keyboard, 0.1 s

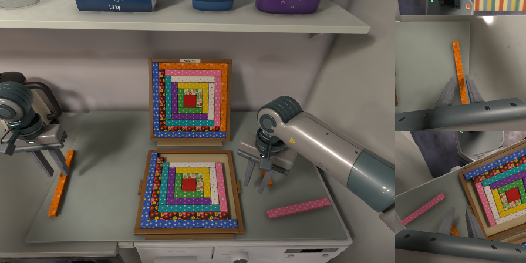R 178 565 367, 0 100 1, -87 -1 50, 33. L -406 576 413, 0 100 0, -99 0 -16, 33. Base. Camera 1492, 2 70 72, 100 -2 0

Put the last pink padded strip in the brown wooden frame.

R> d24 f2 s7 e8
